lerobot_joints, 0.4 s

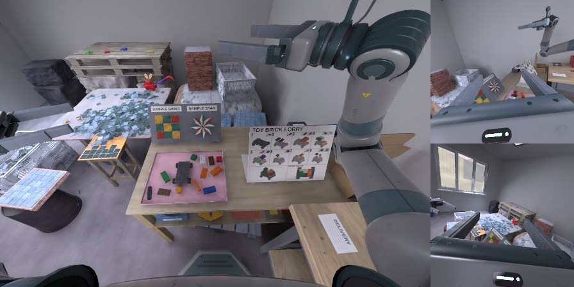R joints 65 30 -19 138 -120 77 28, 552 -59 629, 64 76 -7, 77 -64 9, 128. L joints 2 48 45 116 -58 79 -35, 463 424 462, 55 -83 -7, -83 -56 1, 111. Torso joints 807. Head 0 47. Camera 134 2 711, 68 0 -73, 0 -100 0
{"right_j1.pos": 64.8, "right_j2.pos": 29.6, "right_j3.pos": -19.1, "right_j4.pos": 138.0, "right_j5.pos": -119.9, "right_j6.pos": 76.7, "right_j7.pos": 27.6, "right_grip.pos": 100, "left_j1.pos": 1.6, "left_j2.pos": 47.6, "left_j3.pos": 45.4, "left_j4.pos": 116.0, "left_j5.pos": -58.0, "left_j6.pos": 79.0, "left_j7.pos": -34.7, "left_grip.pos": 87, "t1.pos": 806.9, "pan.pos": 0.1, "tilt.pos": 47.1}

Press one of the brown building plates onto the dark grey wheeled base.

{"right_j1.pos": 64.8, "right_j2.pos": 29.6, "right_j3.pos": -19.1, "right_j4.pos": 138.0, "right_j5.pos": -119.9, "right_j6.pos": 76.7, "right_j7.pos": 27.6, "right_grip.pos": 100, "left_j1.pos": -5.6, "left_j2.pos": 50.9, "left_j3.pos": 41.8, "left_j4.pos": 123.8, "left_j5.pos": -67.7, "left_j6.pos": 77.0, "left_j7.pos": -24.2, "left_grip.pos": 59, "t1.pos": 806.9, "pan.pos": 0.1, "tilt.pos": 47.1}
